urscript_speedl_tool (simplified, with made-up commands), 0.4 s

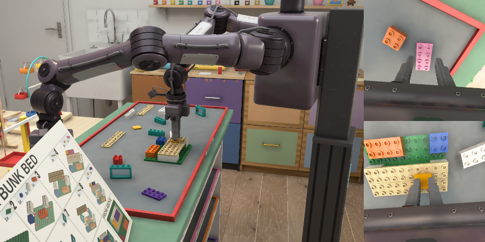R -20 467 1240, 0 100 0, 25 0 97, 14. L -363 482 991, 0 100 0, -100 0 -6, 40. Base. Camera 530, 0 32 95, 100 0 0

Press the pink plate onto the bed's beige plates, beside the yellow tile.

right: speedl(in_tool([0.000, 0.000, 0.021, 0.00, 0.00, 0.00]), a=5)
right: rq_move(223)
left: speedl(in_tool([0.000, -0.001, -0.001, 0.00, 0.00, 0.00]), a=5)
left: rq_move(163)
set_base([0.000, 0.000, 0.000])
